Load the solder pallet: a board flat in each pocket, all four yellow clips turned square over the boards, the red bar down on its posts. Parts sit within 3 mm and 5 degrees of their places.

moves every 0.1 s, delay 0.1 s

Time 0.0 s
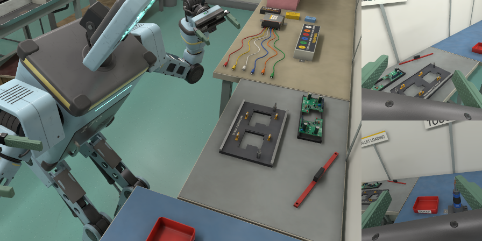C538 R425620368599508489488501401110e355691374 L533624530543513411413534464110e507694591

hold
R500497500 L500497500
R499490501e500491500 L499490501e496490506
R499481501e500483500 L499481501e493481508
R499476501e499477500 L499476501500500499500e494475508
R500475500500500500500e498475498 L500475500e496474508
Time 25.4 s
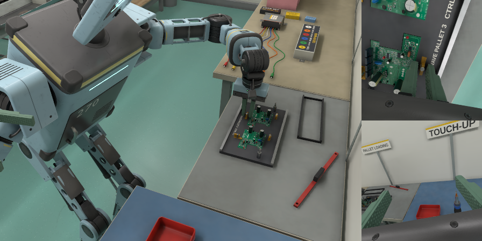C538 R425604368599507489489501401110e355674374 L557687501501600500407501538014e534638574

L500500500500483500500
L500500500500468500500
L500500500500455500500
L500500499500448500500e500498501
L500500499500445500500
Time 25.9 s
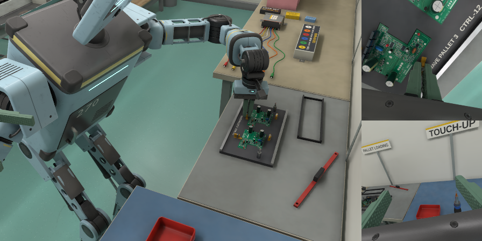C538 R425604368599507489489501401110e355674374 L556687501500600500400500495004e534638574

L501500499500445500500
L501500499500448500500
L502500500500455500500
L502500500500464500500
L502500500500479500500
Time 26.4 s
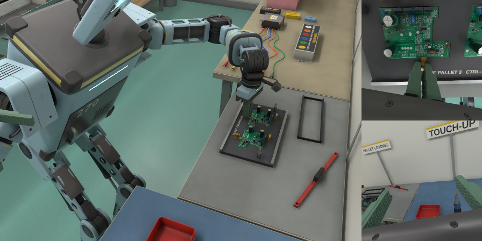C538 R425604368599507489489501401110e355674374 L556687501500600500446500416004e534639574

hold
hold
L500500500500500500500
hold
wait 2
L501500500500500500510
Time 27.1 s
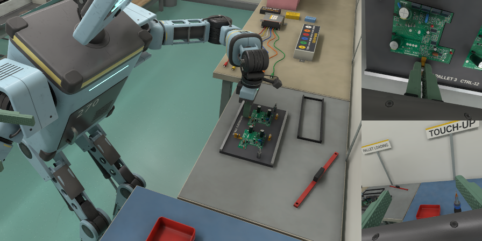C538 R425604368599507489489501401110e355674374 L556687501500600500462500408004e534639574

L500500500500500500505
L500500500
L501494500
L502487500500501500500
L507485500500511500500
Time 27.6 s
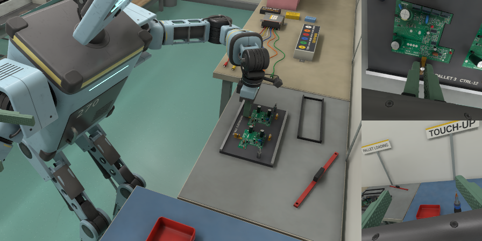C538 R425604368599507489489501401110e355674374 L556685501500600500462500408009e534639574

L514488499500525500500
L521490498500537500500
L525492498500545499500
L526495498500548499500
L527497498500549500500
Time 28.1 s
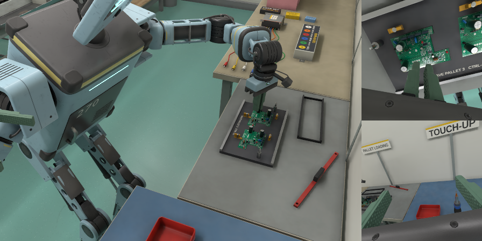C538 R425604368599507489489501401110e355674374 L565679500500600500421500438009e536637570

L527498498500548500500e504494488
L527500498500547499500
L526504498500542499500
L522510499500532500500
L515512499500521500500
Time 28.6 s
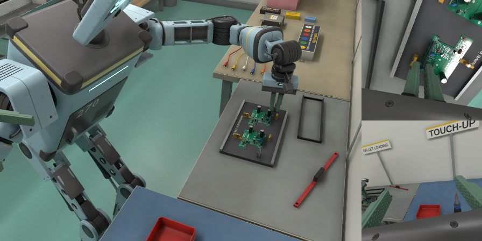C538 R425604368599507489489501401110e355674374 L581679499500600500403500525009e538635563

L507508500
L501502500500502499500
hold
hold
L501501499500500501500
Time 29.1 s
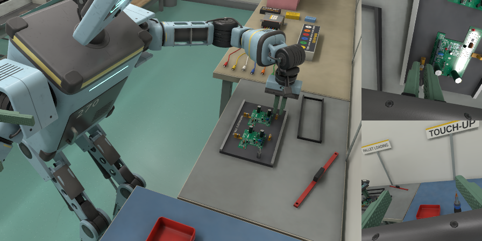C538 R425604368599507489489501401110e355674374 L583682499501600500407501538009e538636561

L501501498
L501503498
L500504500
L499504501
L498503501
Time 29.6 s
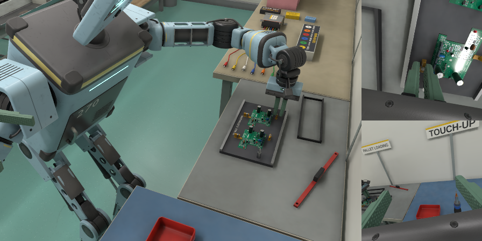C538 R425604368599507489489501401110e355674374 L583684498500600500407500538009e539637560

L498506501
L499509501
L499507500
hold
hold
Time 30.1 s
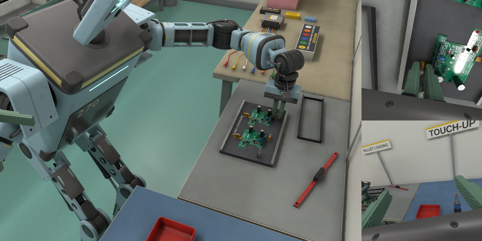C538 R425604368599507489489501401110e355674374 L583687499500600500407500538009e538638561

hold
L501500500500492500491
L501500500500482500500
L501500500500468500500
L502500500500455500500
L502500500500448500500
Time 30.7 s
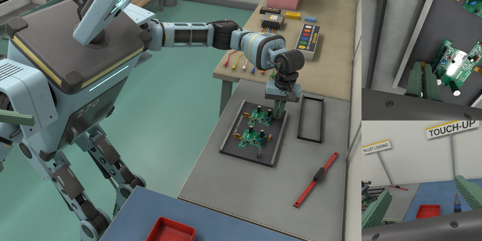C538 R425604368599507489489501401110e355674374 L583687499500600500401500512004e538638561

L502500501500445500500
L502500501501446500500
L502500502501449500500e501498498
L502500502501455500500
L502500502501464500500
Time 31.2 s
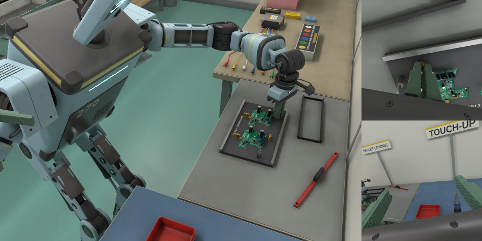C538 R425604368599507489489501401110e355674374 L584687499500600499434500425004e538639561

L502500501501479500500
hold
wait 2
L500500500500500500500
hold
hold
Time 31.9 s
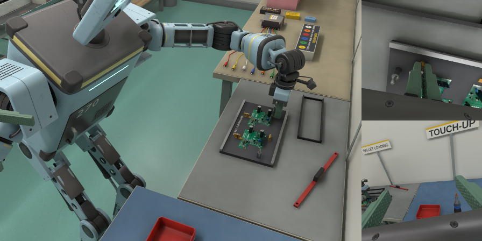C538 R425604368599507489489501401110e355674374 L584687499500600500462500407004e538639561

hold
L500500500500500500510
L500500500500500500505
hold
hold
L501498500
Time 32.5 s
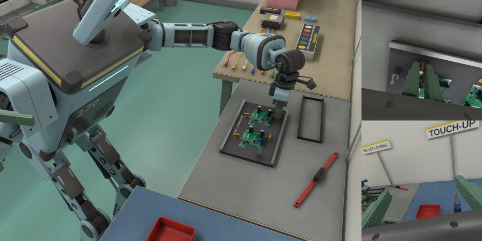C538 R425604368599507489489501401110e355674374 L584687499500600500462500407009e538639561

L501491501
L499486497500505501500
L496487490500518501500
L492491481500531500500
L489493474500542499500
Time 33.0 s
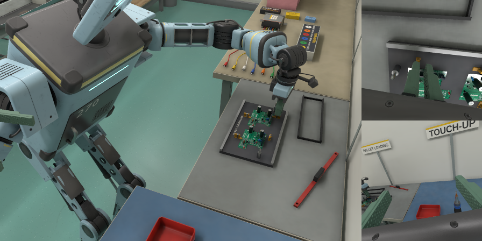C538 R425604368599507489489501401110e355674374 L583681496499600500446499416009e539637559

L487496470500549500500
L487498468500551500500
L487499468500551500500
L486500468500551500500
L487503470499546501500
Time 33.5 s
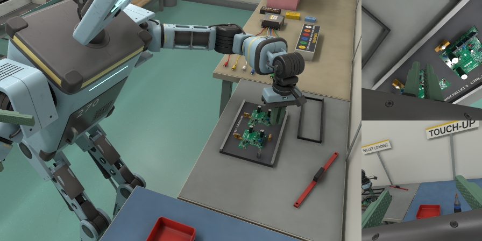C538 R425604368599507489489501401110e355674374 L576680480500600500400500492009e540636548

L489506475499535501500
L492507482500522500500
L497504491500510500500
hold
hold
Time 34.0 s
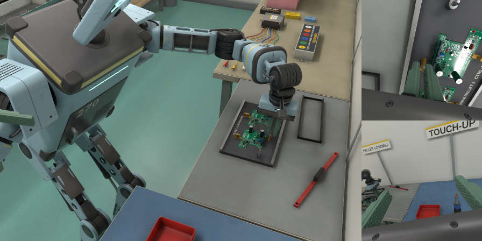C538 R425604368599507489489501401110e355674374 L572682470499600500407499537009e540637539

L499502501500500499500
L498505501
L498505501
L498504501
L498507501
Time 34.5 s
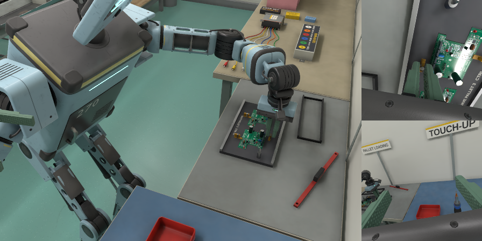C538 R425604368599507489489501401110e355674374 L571684470500600500407500538009e540638540

L499509501
L500506500
L500503500
hold
hold
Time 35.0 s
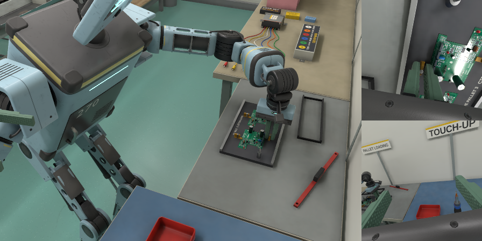C538 R425604368599507489489501401110e355674374 L571686470500600500407500537009e540639540

L500500500500493500491
L500500499500483500500
L501500499500468500500
L502500499500455499500
L502500500500448499500e500499500
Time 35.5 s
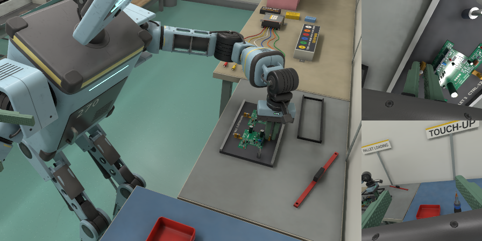C538 R425604368599507489489501401110e355674374 L571686470500600500401500512010e540640540

L502500500500445500500
L502500500500446500500
L502500500500449499500
L502500500500455499500
L502500500500464499500
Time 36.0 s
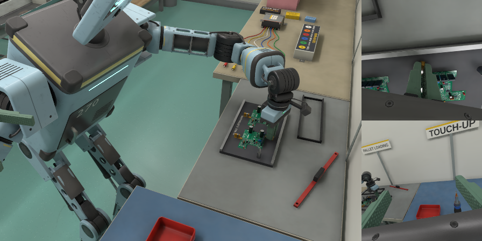C538 R425604368599507489489501401110e355674374 L572686470500600500440500420004e540640540

L502500500500479499500
hold
hold
L500500500500500500500
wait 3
L500500500500500500540
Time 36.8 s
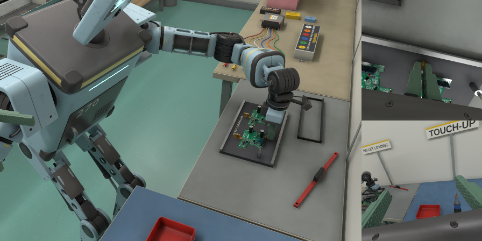C538 R425604368599507489489501401110e355674374 L572686470500600500462500407004e540641540

L500500500500500500540
L500500500500500500540
L500500500500500500540
L500500500500500500533
hold
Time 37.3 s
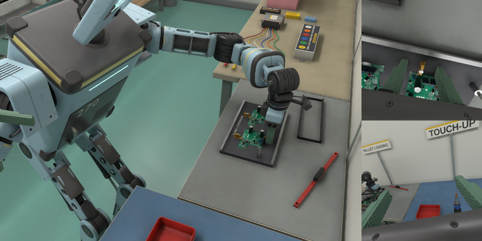C538 R425604368599507489489501401110e355674374 L572686470500600500462500407055e540641540

hold
hold
hold
L501494500
L502487498500500499500
L510484487497503492500
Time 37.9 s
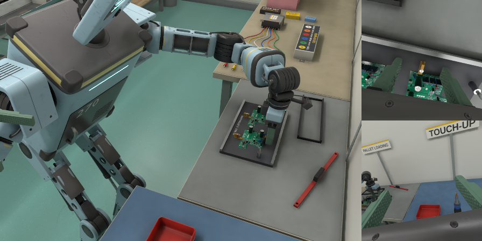C538 R425604368599507489489501401110e355674374 L572685470500600500462500407066e540641540

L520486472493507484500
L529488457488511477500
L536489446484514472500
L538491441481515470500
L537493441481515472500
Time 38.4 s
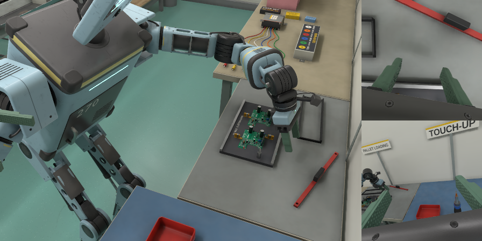C538 R425604368599507489489501401110e355674374 L586677450535591478446500416066e540638534

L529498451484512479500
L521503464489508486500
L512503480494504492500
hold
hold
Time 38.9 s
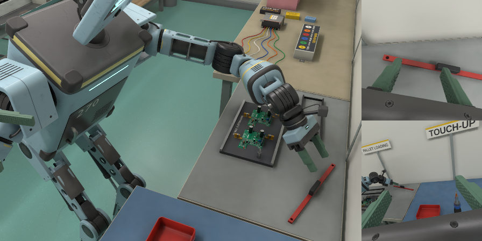C538 R425604368599507489489501401110e355674374 L598677431553571454434501425066e538643526

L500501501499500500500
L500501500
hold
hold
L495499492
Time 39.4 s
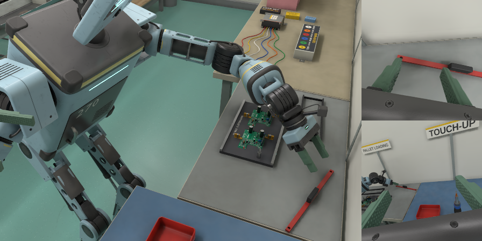C538 R425604368599507489489501401110e355674374 L598677431553571453434500425066e538644527

L490497482
L486496473
L484497469
L485501473
L490505482
